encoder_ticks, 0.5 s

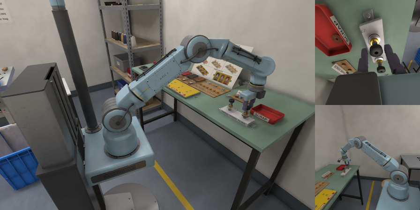R joints 4 49 -9 66 -15 77 48, 694 -98 938, 0 0 -100, -99 -12 0, 36. Torso joints 483. Base. Camera 24 -607 1386, 29 81 -52, 93 -36 -3
2099,2609,1949,2797,1878,2928,2596,36,483,0,0,2048

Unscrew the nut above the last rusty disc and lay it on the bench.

2017,2619,1746,2825,2047,2937,3242,36,483,0,0,2048
